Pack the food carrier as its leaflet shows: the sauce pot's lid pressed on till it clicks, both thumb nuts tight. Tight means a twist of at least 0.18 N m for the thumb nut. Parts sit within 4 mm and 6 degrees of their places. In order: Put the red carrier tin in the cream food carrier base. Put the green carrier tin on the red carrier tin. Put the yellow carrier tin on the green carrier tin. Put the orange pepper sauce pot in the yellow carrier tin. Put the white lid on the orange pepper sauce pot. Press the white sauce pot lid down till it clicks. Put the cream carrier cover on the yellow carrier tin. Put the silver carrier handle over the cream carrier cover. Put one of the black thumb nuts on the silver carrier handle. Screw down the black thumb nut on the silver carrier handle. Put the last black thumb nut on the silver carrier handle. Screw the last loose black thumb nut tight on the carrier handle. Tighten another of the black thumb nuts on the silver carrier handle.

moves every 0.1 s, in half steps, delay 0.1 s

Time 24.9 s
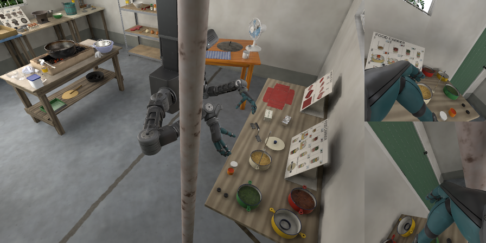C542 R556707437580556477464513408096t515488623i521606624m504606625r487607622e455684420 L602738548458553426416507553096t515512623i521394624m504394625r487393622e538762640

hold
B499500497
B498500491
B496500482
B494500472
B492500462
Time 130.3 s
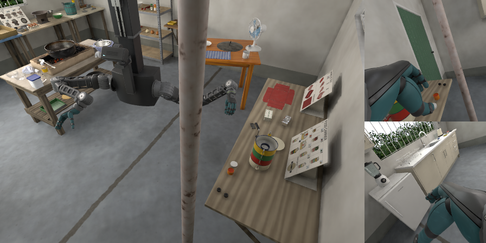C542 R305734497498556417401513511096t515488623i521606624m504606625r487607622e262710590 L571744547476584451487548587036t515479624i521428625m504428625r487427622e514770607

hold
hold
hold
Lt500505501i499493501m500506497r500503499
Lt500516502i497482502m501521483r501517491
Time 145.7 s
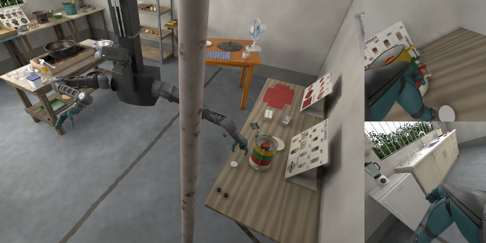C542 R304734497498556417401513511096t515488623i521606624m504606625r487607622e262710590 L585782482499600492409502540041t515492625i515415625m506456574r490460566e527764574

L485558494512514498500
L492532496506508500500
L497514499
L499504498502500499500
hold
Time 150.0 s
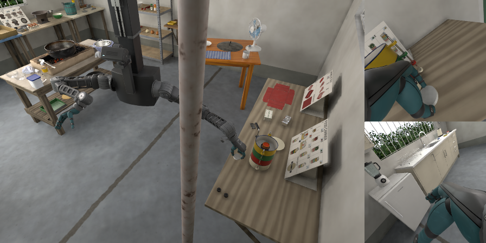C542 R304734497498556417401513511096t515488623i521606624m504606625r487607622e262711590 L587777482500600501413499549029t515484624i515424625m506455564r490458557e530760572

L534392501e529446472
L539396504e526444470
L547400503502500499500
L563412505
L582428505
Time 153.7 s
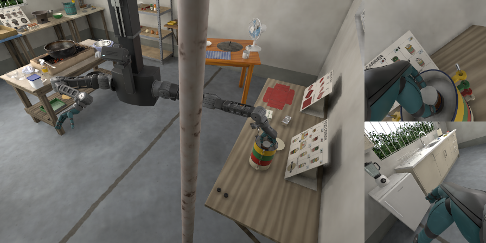C542 R304734497498556417401513511096t515488623i521606624m504606625r487607622e262710590 L628759485500600502413498550029t516484625i515425625m506455564r490458557e539725554

L500500500t499493499
hold
hold
hold
hold
hold
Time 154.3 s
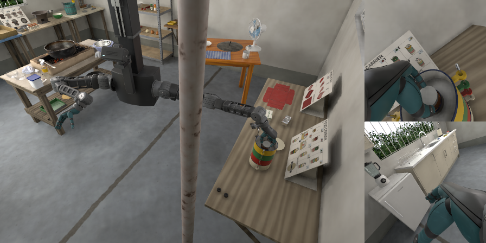C542 R304734497498556417401513511096t515488623i521606624m504606625r487607622e262710590 L628759485499600502413498550029t514484624i515425625m506455564r490458557e539724554

L501500502
L501500504
L502500506
hold
L501502502
L498502501
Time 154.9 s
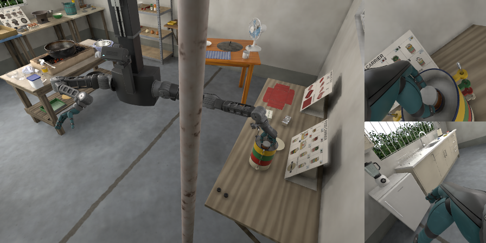C542 R304734497498556417401513511096t515488623i521606624m504606625r487607622e262710590 L629759486499600502413498550029t514484624i515425625m506455564r490458557e539725554

L498504501
L500506500
L500508500
L500506500
Lt502493499
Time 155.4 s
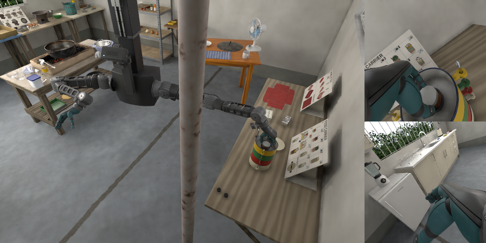C542 R304734497498556417401513511096t515488623i521606624m504606625r487607622e262710590 L628760486500600502413499550029t514484624i515425625m506455564r490458557e539726555

hold
hold
Lt500496500i500503500
Lt500499500i500501500
Lt499502500i500498500
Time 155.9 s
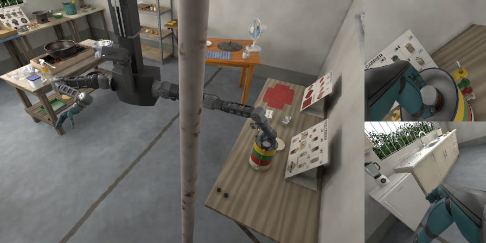C542 R304734497498556417401513511096t515488623i521606624m504606625r487607622e262710590 L628760486500600502413499550030t515485624i515424625m506455564r490458557e539726555

Lt500504500i500496500
Lt500507500i500493500m500500502r500501501
Lt500505500i500493500m500501505r500501505
Li500496500m500501507r500501505
Lm500500506r500501505
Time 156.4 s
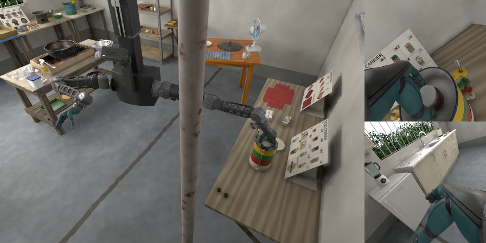C542 R304734497498556417401513511096t515488623i521606624m504606625r487607622e262710590 L628761486499600502413498550040t514491624i515416625m506456569r490459562e539726555

L500494500m500500504r500501504
L500478500m500500503
L499470498
L499480498r500500501
L500496500
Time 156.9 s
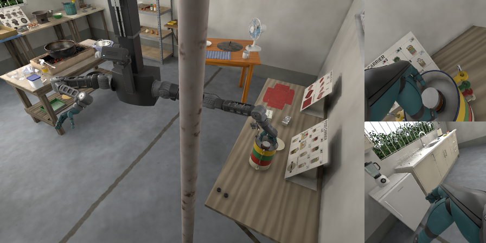C542 R305734497498556417401513511096t515488623i521606624m504606625r487607622e262710590 L628756486500600502413498550040t515491624i515416625m506456574r490460566e540724554

hold
hold
Lt501495500i500506500
hold
Lt500495500i500505500
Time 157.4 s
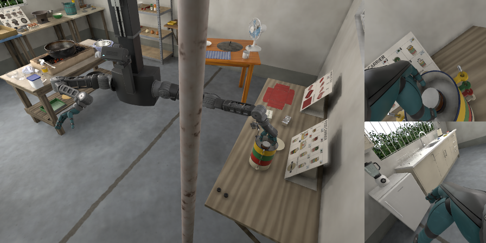C542 R304734497498556417401513511096t515488623i521606624m504606625r487607622e262710590 L628756486499600502413498550033t515487624i515421625m506456574r490460566e540724554

Lt500496500i500505500
Lt500497500i500505500
Lt500496500i500504500
Lt500496500i500504500
Lt500496500i500504500
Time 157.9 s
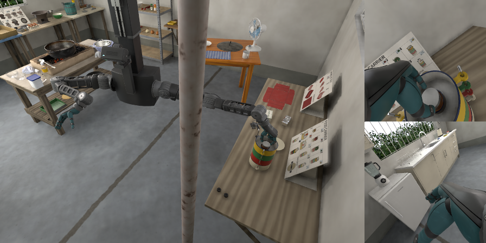C542 R304734497498556417401513511096t515488623i521606624m504606625r487607622e262710590 L628756486499600502413498550025t515482624i515427625m506456574r490460566e540724554

Lt500496500i500504500
Lt500496500i500504500
Lt500496500i500504500
Lt500496500i500504500
Lt500496500i500504500
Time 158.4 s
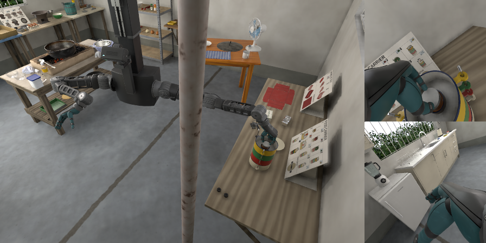C542 R304734497498556417401513511096t515488623i521606624m504606625r487607622e262710590 L628756486499600502413498550017t515476624i515433625m506456574r490460566e540724554

Lt500496500i500504500
Lt500496500i500504500
Lt500496500i500504500
Lt500496500i500504500
Lt499496500i500505500
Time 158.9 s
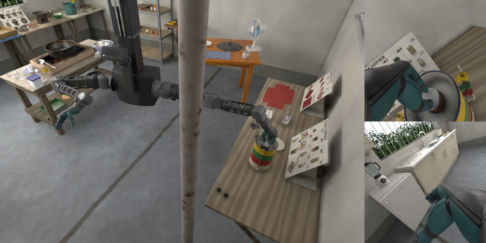C542 R304734497498556417401513511096t515488623i521606624m504606625r487607622e262710590 L628757486499600502413498550008t515470624i516439625m506456574r490460566e540724554

Lt499496500i500504500
Lt500496500
Lt500495500
Lt500497499i500503499
Lt501489496i502512496m500500498r500500498
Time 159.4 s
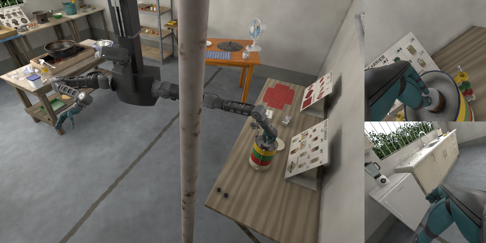C542 R304734497498556417401513511096t515488623i521606624m504606625r487607622e262710590 L628757486499600502413498550000t515464624i516444625m506456574r490460566e540724554

Lt500497499i500503499m499500500r500499500
Lt501491497i501507497m500500498r500500498
L502504499t502484494i503514493m500500497r500500497
L503506497t502481492i503517491r500500497
L503508497t502483493i502516492m500500497r500500497
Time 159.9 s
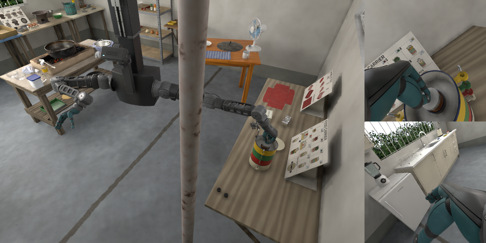C542 R304734497498556417401513511096t515488623i521606624m504606625r487607622e262710590 L629757486499600502413498550000t515458622i521449623m506456571r490460562e539723554

L502510499t502485494i499515493m500500497r500500497
L501512502i501514493m500500497
L499514503t502491496i501509496m500500497r500499497
L499520503t501493498i497507497m500500497
L499524503t501506502i495493502m500500506r500501506
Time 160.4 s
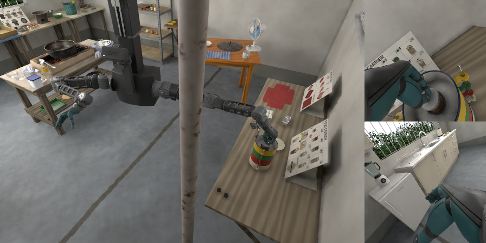C542 R305734497498556417401513511096t515488623i521606624m504606625r487607622e262710590 L629758485500600502413499550000t514458622i518449623m506456566r490459558e539724554

L498502501500500500500t501506503i498494502m500500506r500501506
L497502505t502505503r500501506
Lt502505502i499496501m500500502r500500503
Lm500500502
Lm500500502
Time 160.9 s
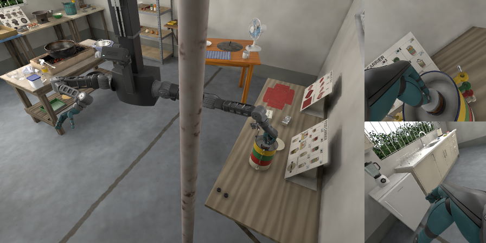C542 R305734497498556417401513511096t515488623i521606624m504606625r487607622e262710590 L629758485500600501413499550000t515462624i516443625m506456573r490460566e539724554

Lt501504501
Li499500501
L499496503
L499480503503500501500t500504501
L500460500t500501500
L502442499t499498499i500501499
